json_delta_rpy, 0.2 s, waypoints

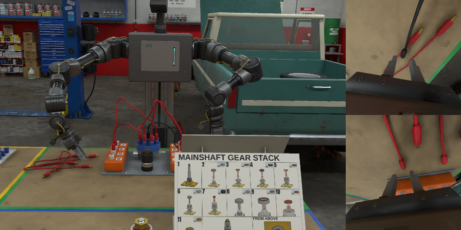R 548 -361 59, -4 51 -86, -100 -8 0, 34. L 445 299 63, 1 16 -99, -100 3 0, 34. Base. Camera 2130 -23 697, -96 5 -26, 4 100 2

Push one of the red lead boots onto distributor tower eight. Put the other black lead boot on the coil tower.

{"right": {"position": {"x": -1.5, "y": 1.1, "z": -7.2}}, "left": {"position": {"x": 0.2, "y": -0.1, "z": -6.1}, "rotation": {"roll": 0.0, "pitch": 0.0, "yaw": -0.5}}, "base": {"forward": -0.1, "left": 0.0, "turn_left": 0.0}}
